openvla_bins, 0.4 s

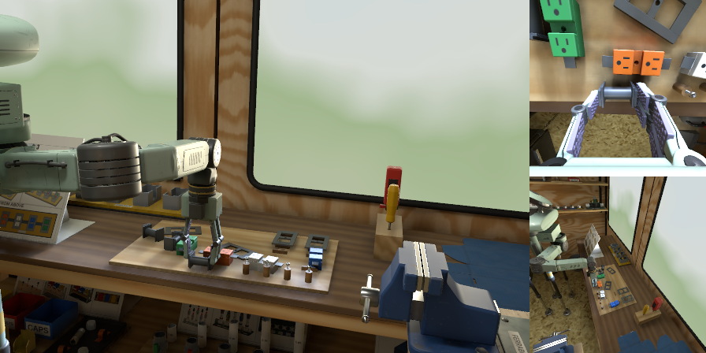R -152 183 1215, -5 97 24, 98 9 -19, 56. Base. Camera 529, 4 -97 -24

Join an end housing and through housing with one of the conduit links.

130 98 121 128 128 128 102 128 128 128
